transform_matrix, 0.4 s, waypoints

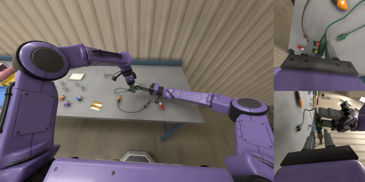R 564 -3 105, 25 97 3, -24 4 97, 31. L 535 55 105, -19 -23 -95, 89 36 -27, 39. Camera 126 4 594, 63 3 -78, 5 -100 0
right matrix: -0.938 -0.244 0.247 0.564 0.246 0.037 0.969 -0.003 -0.245 0.969 0.025 0.105; gripper: 0.031
left matrix: -0.403 0.894 -0.194 0.535 0.905 0.357 -0.231 0.055 -0.137 -0.269 -0.953 0.105; gripper: 0.039

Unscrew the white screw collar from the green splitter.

right matrix: -0.881 0.430 0.197 0.563 0.353 0.321 0.879 0.000 0.314 0.844 -0.434 0.110
left matrix: -0.403 0.894 -0.194 0.535 0.905 0.358 -0.231 0.056 -0.137 -0.269 -0.953 0.106; gripper: 0.029
